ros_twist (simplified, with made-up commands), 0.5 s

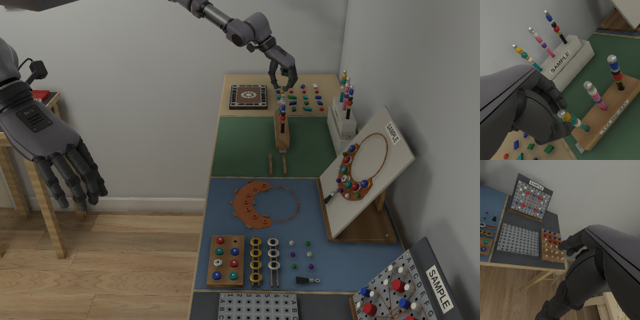R 430 -399 373, 0 0 -100, 100 0 0, 96, tips 15 -12 123, 26 105 124, 5 106 125, -16 106 122, -40 102 103. L 370 540 158, -1 -1 -100, -98 -18 1, 21, tips 15 -29 124, 22 -65 125, 5 -65 125, -11 -41 65, -27 -38 59. Base. Camera 942 -742 777, -42 72 -55, 87 49 -1

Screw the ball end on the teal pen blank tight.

right_twist: {linear: {x: 0.000, y: 0.000, z: 0.000}, angular: {x: 0.00, y: 0.00, z: 0.00}}
right_gripper: {position: 0.096}
right_thumb: {thumb_x: 0.000, thumb_y: 0.000, thumb_z: 0.000}
right_index: {index_x: 0.000, index_y: 0.000, index_z: 0.000}
right_middle: {middle_x: 0.000, middle_y: 0.000, middle_z: 0.000}
right_ring: {ring_x: 0.000, ring_y: 0.000, ring_z: 0.000}
right_little: {little_x: 0.000, little_y: 0.000, little_z: 0.000}
left_twist: {linear: {x: 0.005, y: 0.000, z: 0.001}, angular: {x: 0.00, y: 0.00, z: 1.93}}
left_gripper: {position: 0.022}
left_thumb: {thumb_x: 0.000, thumb_y: 0.000, thumb_z: 0.000}
left_index: {index_x: 0.000, index_y: 0.000, index_z: 0.000}
left_middle: {middle_x: 0.000, middle_y: 0.000, middle_z: 0.000}
left_ring: {ring_x: 0.000, ring_y: 0.000, ring_z: 0.000}
left_little: {little_x: 0.000, little_y: 0.000, little_z: 0.000}
cmd_vel: {linear: {x: 0.000, y: 0.000}, angular: {z: 0.000}}
